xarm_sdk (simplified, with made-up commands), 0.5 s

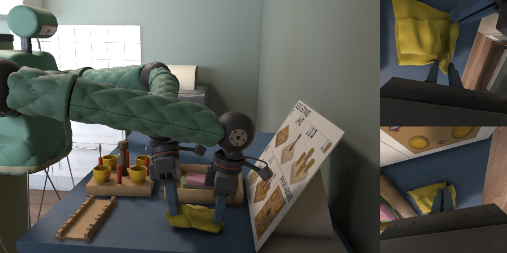R 896 -505 34, -14 5 -99, 13 -99 -7, 3. L 792 -511 40, 25 -34 -91, 12 -92 37, 22. Base. Camera 994 -1276 419, -21 95 -22, 98 22 2
right.set_servo_cartesian([895.9, -505.1, 34.5, -176.2, 7.5, 8.0])
right.set_gripper_position(25)
left.set_servo_cartesian([792.1, -510.9, 39.7, 157.6, -10.9, 11.7])
left.set_gripper_position(173)
base.move(0.0, 0.0, 0.0)

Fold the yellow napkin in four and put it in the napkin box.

right.set_servo_cartesian([895.8, -504.9, 34.6, -176.2, 7.5, 8.0])
right.set_gripper_position(45)
left.set_servo_cartesian([786.7, -496.9, 71.6, 158.2, -12.0, 8.3])
left.set_gripper_position(243)
